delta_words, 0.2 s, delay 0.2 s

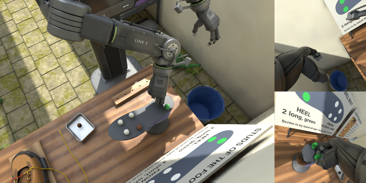R 63 667 300, 0 100 1, -23 1 -97, 10, tips 10 28 103, 20 52 105, 5 49 104, -8 36 48, -18 34 43. L 226 578 502, 0 100 -1, -76 0 65, 53, tips 13 -7 104, 20 -72 106, 5 -72 105, -8 -34 55, -18 -33 50. Base. Camera 864, -3 90 44, 100 4 0

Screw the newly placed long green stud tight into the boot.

R right 2 up 1 near 2 tipnear 1 ccw 23 open 5t501497500i500503500m500502500r500500500l500499500 L down 1 near 1 tipaway 0 close 1t500500500i500500500m500500500r500499500l500500500 B500500500
